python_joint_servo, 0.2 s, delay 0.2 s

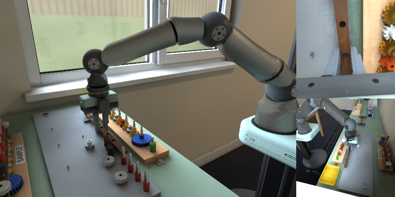R joints 16 53 -14 59 12 70 60, 659 -261 823, 0 0 -100, -100 -1 0, 17. Torso joints 386. Camera 863 333 1143, -52 -79 -33, -84 55 0
arm.servo_j([0.277, 0.918, -0.252, 1.034, 0.210, 1.213, 1.055])
arm.gripper.move(0.017)
torso.move(0.386)

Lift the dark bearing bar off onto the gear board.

arm.servo_j([0.277, 0.918, -0.252, 1.035, 0.210, 1.211, 1.055])
arm.gripper.move(0.032)
